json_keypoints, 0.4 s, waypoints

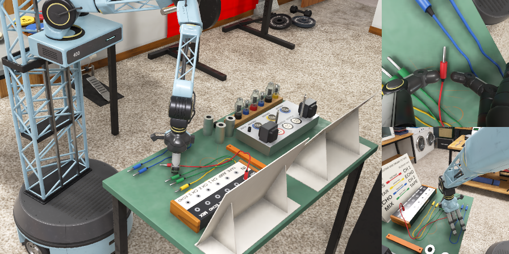R 662 -50 4, -7 2 -100, -57 82 5, 20, tips 0 -23 158, 30 124 157, 0 21 160, -30 125 157. Base. Camera 1485 -1293 1184, -43 71 -55, 83 55 5
{"arm": {"points": [670.9, -52.2, 124.0, 673.7, -66.8, 3.2, 650.8, -34.0, 5.4], "thumb": [0.0, -22.8, 157.5], "index": [30.3, 124.5, 157.1], "middle": [0.0, 20.5, 160.0], "ring": [-30.3, 124.8, 156.9]}, "base": [0.0, 0.0, 0.000]}

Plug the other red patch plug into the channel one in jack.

{"arm": {"points": [670.3, -52.8, 117.9, 670.4, -61.7, -2.6, 654.5, -38.8, -1.1], "thumb": [0.0, -17.7, 157.5], "index": [30.3, 125.2, 156.7], "middle": [0.0, 12.5, 159.9], "ring": [-30.3, 124.4, 157.0]}}
